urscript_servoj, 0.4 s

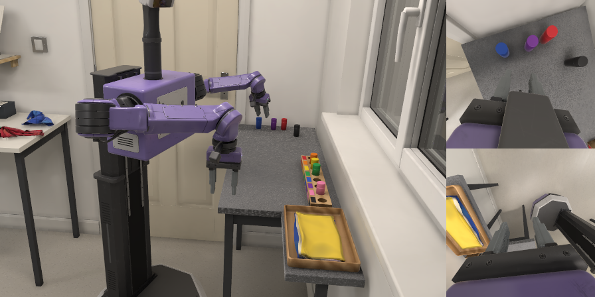R joints 125 60 60 117 -44 -100 -27, 445 -239 972, 0 0 -100, -94 -33 0, 50. L joints 110 134 79 103 27 97 -157, 193 757 908, 6 43 -90, 99 -14 0, 39. Torso joints 714. Base. Camera 909 -1235 1515, -40 85 -36, 90 43 2
servoj([2.1764, 1.0440, 1.0434, 2.0414, -0.7657, -1.7420, -0.4734]) # right
rq_move(119) # right
servoj([1.9283, 2.3301, 1.3737, 1.7974, 0.4799, 1.6867, -2.7382]) # left
rq_move(149) # left
set_torso([0.714])
set_base([0.000, 0.000, 0.0000])

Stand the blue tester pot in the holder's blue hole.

servoj([1.9329, 2.3017, 1.3836, 1.5975, 0.4841, 1.6480, -2.7443]) # left
set_base([0.000, 0.000, 0.0001])
